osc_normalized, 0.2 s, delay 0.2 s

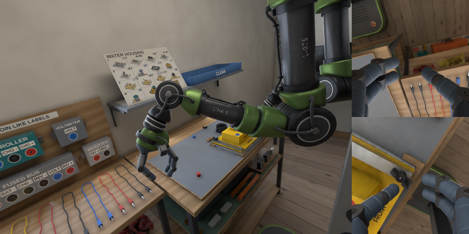R 325 -319 79, 7 5 -100, -83 -56 -9, 32, tips 0 -25 145, 12 24 147, -12 24 146. L 298 458 263, -1 1 -100, 33 94 1, 32, tips 0 25 145, 12 -24 147, -12 -24 147. Base. Camera -73 655 586, 74 -58 -35, -65 -74 -16

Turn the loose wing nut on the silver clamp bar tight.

[0.060, -0.037, -0.003, 0.000, 0.000, 0.000, 0.48, 0.000, 0.006, -0.002, 0.000, 0.000, 0.000, 0.000, 0.000, 0.000, 0.000, 0.000, 0.000, 0.000, 0.000, 0.000, 0.50, 0.000, 0.000, 0.000, 0.000, 0.000, 0.000, 0.000, 0.000, 0.000, 0.000, 0.000, 0.000]
